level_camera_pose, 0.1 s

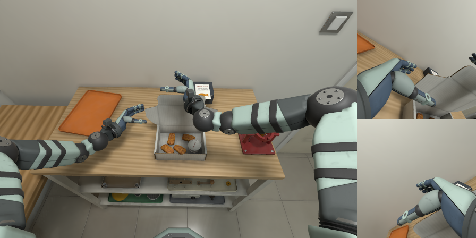R -29 390 480, -88 1 48, 48 1 88, 81, tips 13 -10 103, 18 89 104, 3 90 105, -11 90 102. L -149 544 457, 96 6 26, 27 -13 -95, 81, tips 12 11 103, 18 -89 104, 3 -90 106, -11 -90 102. Base. Head 0 52. Camera 701, 0 79 62, 100 0 0
R493598370412501548548501588081t500500500i500500500m500500500r500500500 L463636364596506526527487405081t500500500i500500500m500500500r500500500 B500500500 E500500

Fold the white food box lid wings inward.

R490597372412501548548500588081 L463636371595504530530490405081t500500501i500500501
